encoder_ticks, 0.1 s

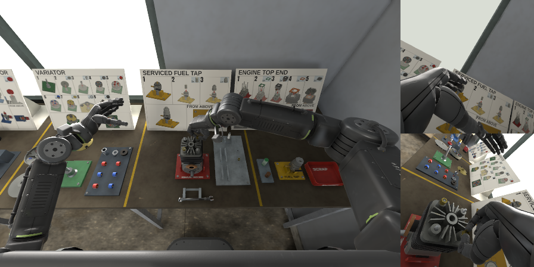R joints 68 33 -84 105 67 -52 7, 479 8 185, 0 0 -100, 42 91 0, 0, tips 15 31 91, 15 49 92, 6 37 59, -8 34 53, -17 34 48. L joints -7 34 14 116 85 -37 31, 504 255 298, 38 -90 -22, -92 -35 -17, 81, tips 13 10 103, 18 -89 104, 3 -89 105, -11 -90 102, -24 -88 86. Torso joints 814. Base. Head 0 53. Camera 128 1 676, 60 0 -80, 0 -100 0
2826,2421,1096,3237,2806,1452,2130,0,15,31,91,15,49,92,6,37,59,-8,34,53,-17,34,48,1971,2431,2204,3373,3012,1625,2406,81,13,10,103,18,-89,104,3,-89,105,-11,-90,102,-24,-88,86,814,0,0,2048,2047,2648

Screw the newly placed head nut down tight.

2826,2421,1095,3238,2804,1452,2131,7,15,26,90,15,55,91,6,37,58,-8,34,53,-17,34,48,1970,2431,2204,3373,3012,1625,2406,81,13,10,103,18,-89,104,3,-89,105,-11,-90,102,-24,-88,86,814,0,0,2048,2047,2648
